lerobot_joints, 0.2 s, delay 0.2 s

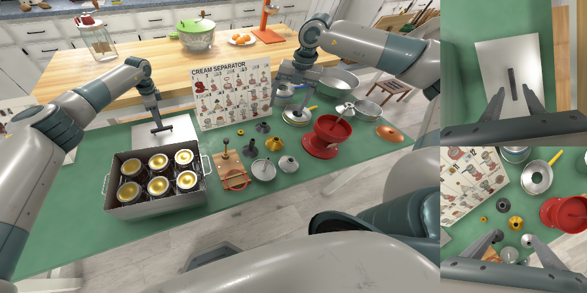R joints 92 68 -86 107 -88 95 -97, 545 -439 227, 0 0 -100, -68 -73 0, 100. L joints 79 7 -82 49 -102 88 -49, 773 66 94, 0 0 -100, 100 1 0, 50. Torso joints 695. Base. Camera 127 -26 652, 58 -19 -79, -32 -95 0
{"right_j1.pos": 91.9, "right_j2.pos": 68.1, "right_j3.pos": -86.4, "right_j4.pos": 107.4, "right_j5.pos": -87.9, "right_j6.pos": 94.8, "right_j7.pos": -97.5, "right_grip.pos": 78, "left_j1.pos": 79.3, "left_j2.pos": 7.5, "left_j3.pos": -82.1, "left_j4.pos": 48.9, "left_j5.pos": -102.5, "left_j6.pos": 87.7, "left_j7.pos": -48.6, "left_grip.pos": 39, "t1.pos": 694.9, "forward.pos": 0.0, "left.pos": 0.0, "turn_left.pos": 0.0}

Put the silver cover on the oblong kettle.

{"right_j1.pos": 91.9, "right_j2.pos": 68.1, "right_j3.pos": -86.4, "right_j4.pos": 107.4, "right_j5.pos": -87.9, "right_j6.pos": 94.8, "right_j7.pos": -97.5, "right_grip.pos": 78, "left_j1.pos": 76.0, "left_j2.pos": 6.3, "left_j3.pos": -83.3, "left_j4.pos": 45.4, "left_j5.pos": -103.8, "left_j6.pos": 83.7, "left_j7.pos": -49.8, "left_grip.pos": 39, "t1.pos": 694.9, "forward.pos": -0.1, "left.pos": 0.0, "turn_left.pos": 0.0}
